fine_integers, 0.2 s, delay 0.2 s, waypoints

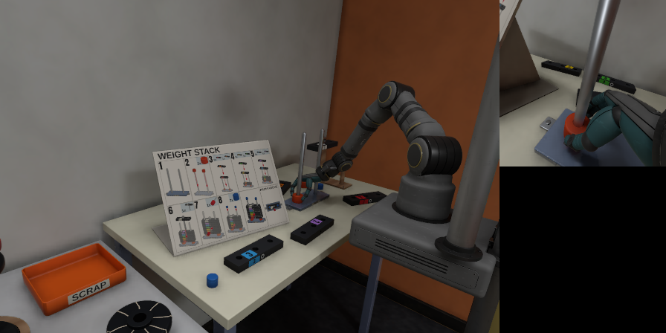R 513 -77 37, 3 55 -84, 100 0 3, 35, tips 14 13 105, 17 60 105, 4 60 105. Base. Camera -139 934 515, 64 -71 -30, -73 -68 5
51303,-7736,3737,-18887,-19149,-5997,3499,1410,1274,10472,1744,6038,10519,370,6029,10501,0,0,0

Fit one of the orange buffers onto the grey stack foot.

51354,-7702,3618,-18848,-19075,-6051,3344,1418,1227,10458,1746,6048,10522,369,6043,10502,66,22,-15
